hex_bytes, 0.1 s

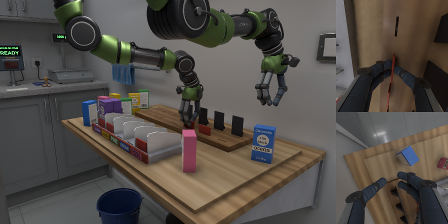R 328 158 757, -6 98 -19, -89 -14 -44, 23, tips 0 -21 146, 12 20 146, -12 20 146. L 84 278 923, -10 99 -9, 77 13 62, 1, tips 0 11 147, 12 -7 148, -12 -7 148. Base. Camera 338, 0 25 97, 100 0 0

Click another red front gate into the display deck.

800800800800800800D078008008008008008008008008008017E1777800800800FFF8007677758008827A08008827A0800800800
